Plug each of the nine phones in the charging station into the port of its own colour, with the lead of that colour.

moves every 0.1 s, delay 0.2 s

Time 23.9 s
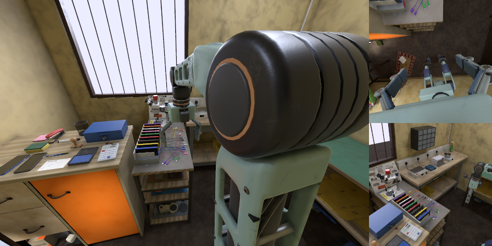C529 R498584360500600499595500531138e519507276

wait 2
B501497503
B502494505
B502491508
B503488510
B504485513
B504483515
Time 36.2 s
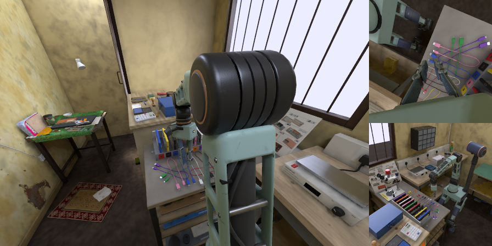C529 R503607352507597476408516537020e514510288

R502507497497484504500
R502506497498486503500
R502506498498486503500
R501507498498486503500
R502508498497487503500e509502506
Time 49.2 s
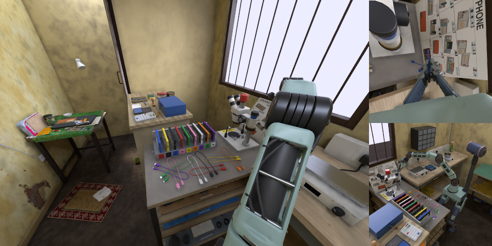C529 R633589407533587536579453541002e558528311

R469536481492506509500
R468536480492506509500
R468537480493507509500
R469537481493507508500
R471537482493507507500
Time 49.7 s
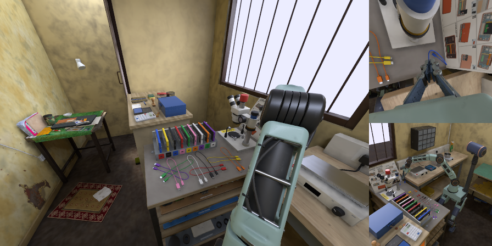C529 R618609397522595521588472538002e555526311

R474535484494507506500
R477533485494506506500
R481529488495505505500
R486523491496504504500
R491518494497504503500
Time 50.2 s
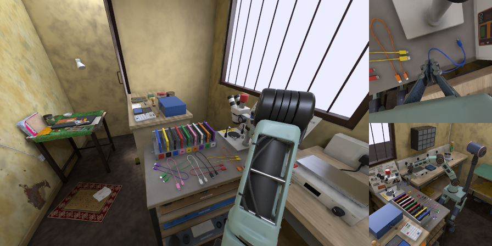C529 R604628388512599508595486529002e552527314

R495511496
R497507498499501501500
R499503500
hold
R500500500
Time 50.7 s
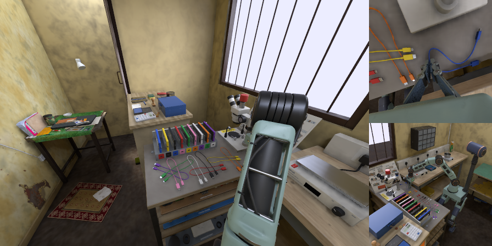C529 R600635385508600504596491525002e553528315

hold
hold
hold
hold
hold
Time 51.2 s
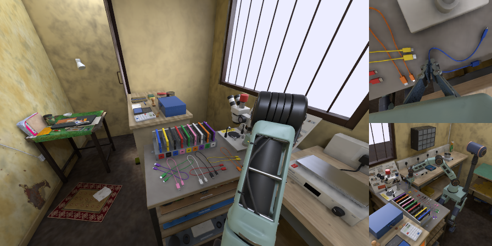C529 R600635385508600504596491525002e553528315

hold
hold
hold
hold
hold
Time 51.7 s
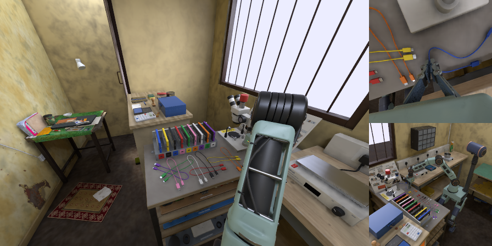C529 R600635385508600504596491525002e553528315

hold
R502494504501498500500
R504487509503496499500
R507478515504493497500
R510470520506491496500
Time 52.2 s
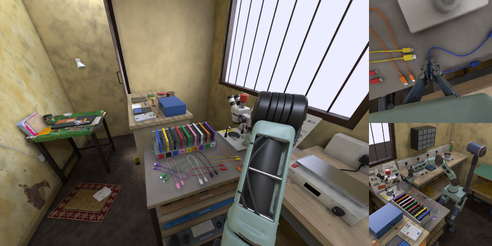C529 R600633386509600505596490526002e553528315

R514464523508489496500
R517462524509488496500
R518461524510488495500
R519461523510488495500
R520461522510489495500
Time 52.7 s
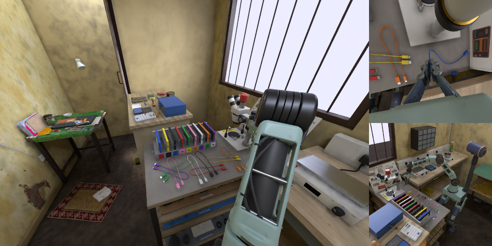C529 R607616398513597520588480542002e555526311

R520464521510490496500
R516472517508492497500
R511483509505494498500
R501500500501497499500
R493515490497501501500
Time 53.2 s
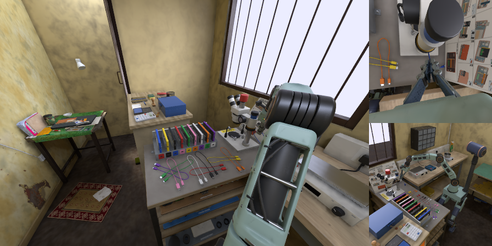C529 R617598408514592537577466553002e559527309

R485528483493503502500
R481536479491504503500
R479539479491505504500
R478541479490505504500
R479541480490505504500
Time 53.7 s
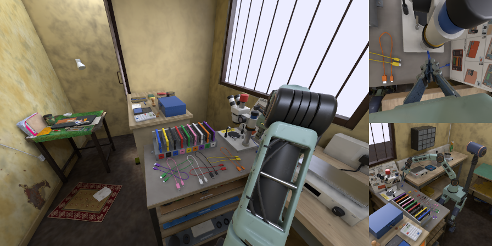C529 R611610401513595529580473554002e556525309

R480538483491505504500
R484535486491505504500
R488528490493504503500
R493519494495503502500
R496511497497502502500
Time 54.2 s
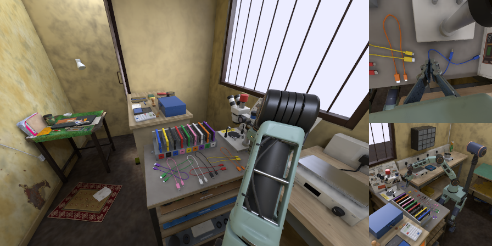C529 R601630392508599512586487549002e555528314

R499505499
hold
R500500500500500500500
hold
hold
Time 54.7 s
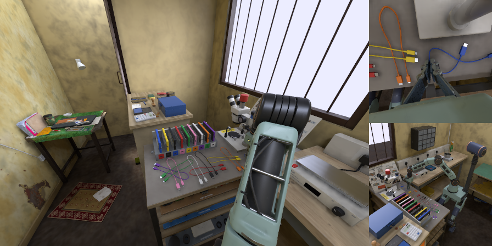C529 R599634391506600508588491547002e555530316

hold
hold
hold
hold
hold
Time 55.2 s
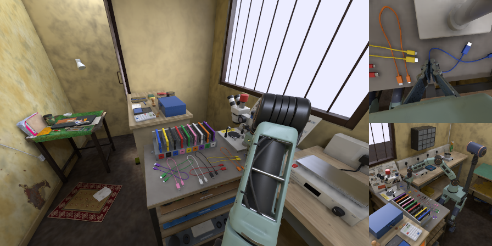C529 R599634391506600508588491547002e555530316

R500500500500500500532
hold
hold
hold
hold
hold
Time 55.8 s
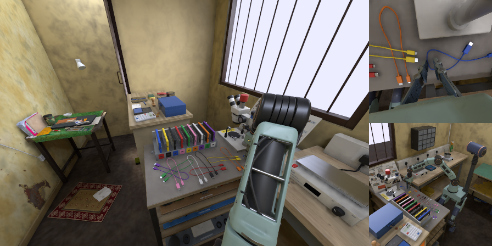C529 R599634391506600508588491547032e555530316

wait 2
R500499500
R500496500
R500490500
R499480499
R499471499
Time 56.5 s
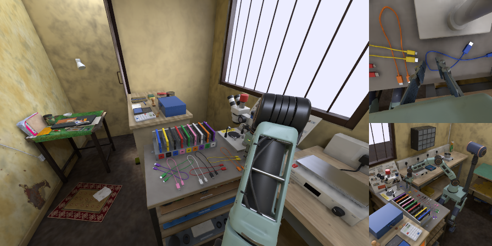C529 R599633391506600508588491547034e555529315

R499462499
R495462499500500500482
R486468499500501501500
R473478500501501502500
R457489500502501503500
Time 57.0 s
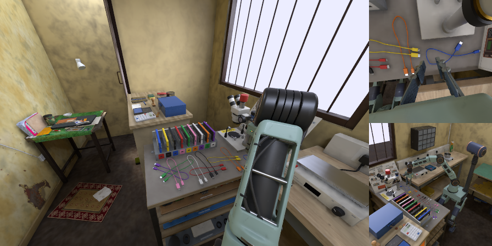C529 R597616390506600508588491547029e551524310

R445497500503502504500
R442502500504502504500
R441503499505502504500
R440503498505503504500
R439503498506503505500
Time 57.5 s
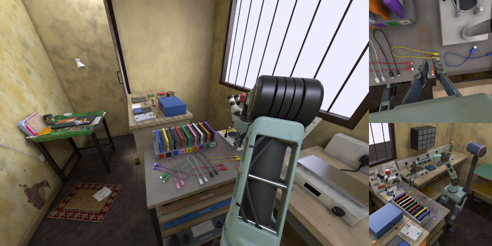C529 R572612390501599514590493544016e540516301

R439503498507502505500
R440502497508503505500
R439502496508503505500
R439502496509503506500
R441502496510503507500
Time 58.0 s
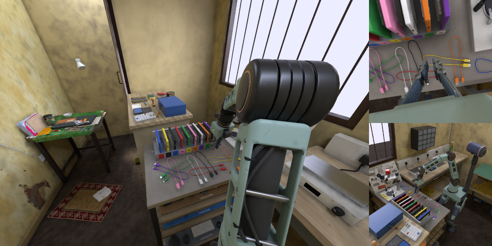C529 R538614389494596527593495538016e530510290

R445504496510503507500
R456508497508503506500
R469512499505502504500
R483512501
R493510502501500501500
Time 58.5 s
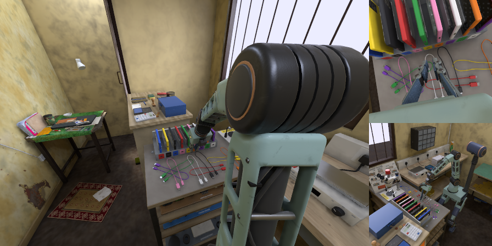C529 R510617387486589543595499532016e525508283

hold
R500501500
hold
hold
hold
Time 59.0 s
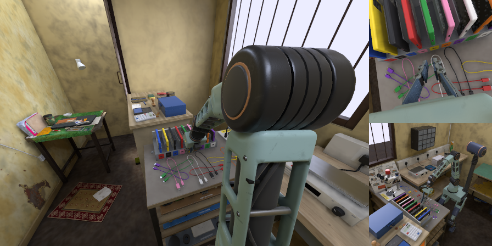C529 R507620388486588545595500531016e525509285

R500505501
R499511503
R498518505
R497523506
R497523507
R497520506
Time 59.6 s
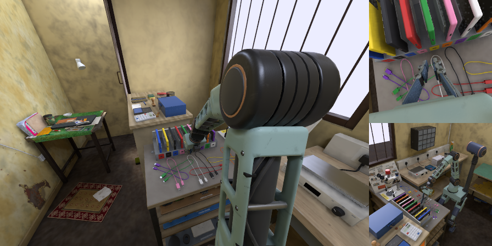C529 R507626389486588545595500531016e525511291

R497516506
R498513505
R499508504
R500505502
R500502501
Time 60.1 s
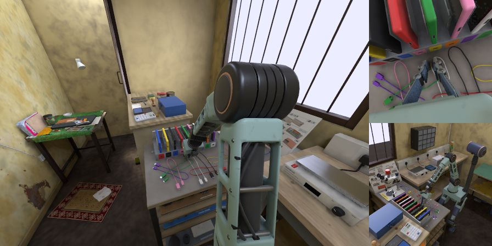C529 R506636392486588544595500531016e526514299

hold
R500501501500500500492
R500501501500500500492
R500501501500500500492
R500501500500500500493
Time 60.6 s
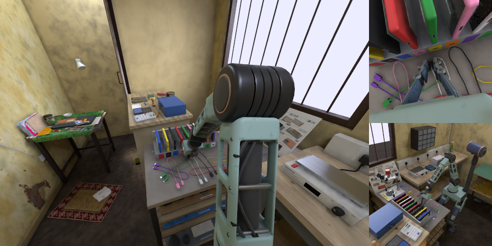C529 R505636393485588545595500531011e526514300

hold
hold
hold
hold
hold
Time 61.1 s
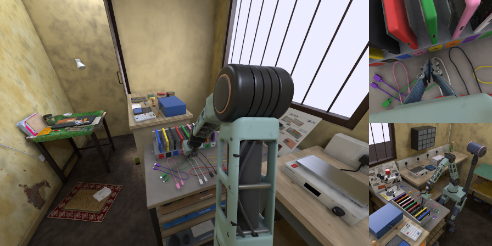C529 R505636393485588545595500531002e526514300

hold
R501496499
R502492499
R503484498
R504477496
R505469493499500500500
R507463490498499499500
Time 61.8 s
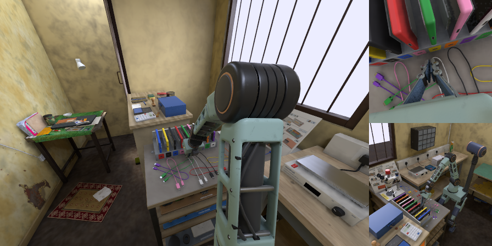C529 R506632392486588545595500531002e526512294

R509460488497500499500
R510459487497500499500
R510457487496500499500
R509456487496500499500
R508455488496500498500
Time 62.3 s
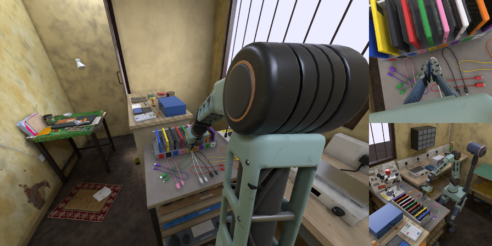C529 R511611386486590541595500532002e524507278

R507455489496500498500
R506456491495500498500
R505457492495500499500
R505461493496500499500
R504466494496500499500
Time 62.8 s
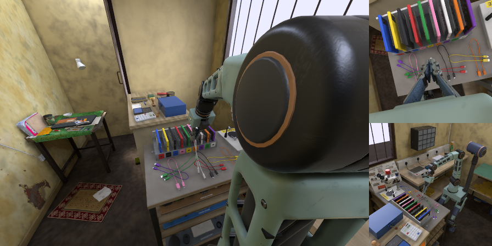C529 R514586380489593534595500532002e523506269

R502476496497500499500
R501485498
R501493499
hold
hold
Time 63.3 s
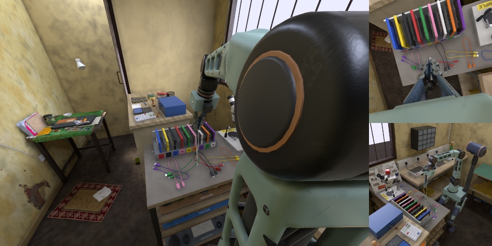C529 R516572377490595530595500532002e523506269

hold
hold
hold
hold
hold
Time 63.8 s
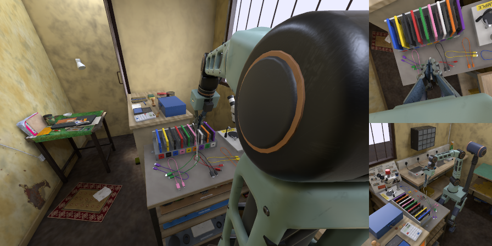C529 R516572377490595530595500532002e523506269

hold
hold
hold
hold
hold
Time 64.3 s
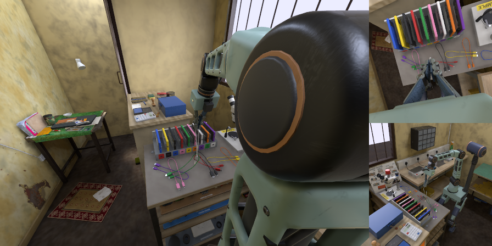C529 R516572377490595530595500532002e523506269

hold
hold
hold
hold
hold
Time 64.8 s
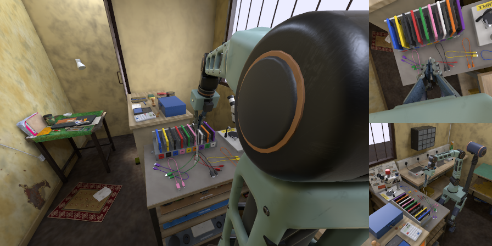C529 R516572377490595530595500532002e523506269

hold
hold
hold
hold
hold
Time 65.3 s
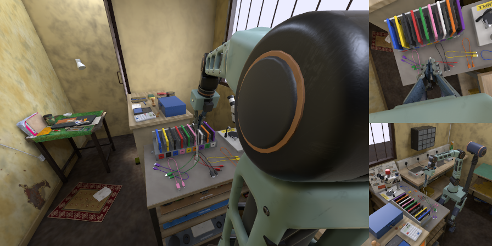C529 R516572377490595530595500532002e523506269

R500505500499500500500
R500510500498500499500
R500518500497500499500
R499522498496500499500
R500522494495500499500
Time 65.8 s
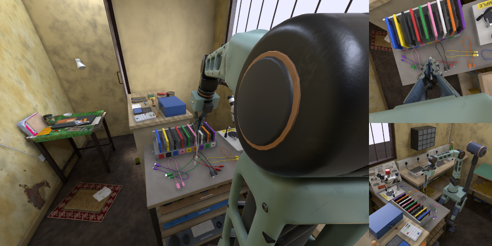C529 R516575377491596528595500532002e523507271

R502518489495500498500
R504511482495500498500
R505506477495500498500
R505503475495500498500
R504502476495500499500
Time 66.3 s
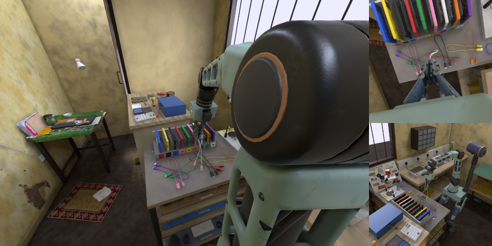C529 R517584371494598519595500532002e523506270

R503501482496500499500
R503501488497500499500
R501501494
hold
hold
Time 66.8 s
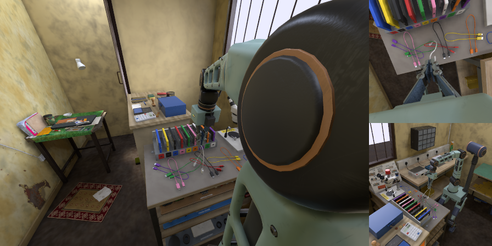C529 R519585361496599513595500532002e523506265

hold
hold
hold
hold
hold
